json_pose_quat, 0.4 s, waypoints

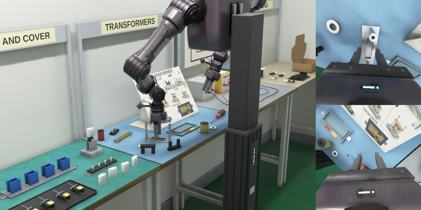R 286 -312 162, 26 33 -91, 77 -63 0, 40. L 284 139 34, 0 0 -100, 42 -91 0, 43. Base. Camera -913 1665 774, 59 -75 -29, -79 -61 -1
{"right": {"position": [0.286, -0.312, 0.162], "rotation": [0.094, -0.883, -0.417, -0.195], "gripper": 0.040}, "left": {"position": [0.284, 0.139, 0.034], "rotation": [0.000, -0.976, -0.217, 0.000], "gripper": 0.043}, "base": [0.000, 0.000, 0.000]}

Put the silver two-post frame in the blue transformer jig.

{"right": {"rotation": [0.093, -0.883, -0.417, -0.195]}, "left": {"position": [0.283, 0.138, 0.018], "rotation": [0.001, -0.978, -0.210, -0.001], "gripper": 0.003}}
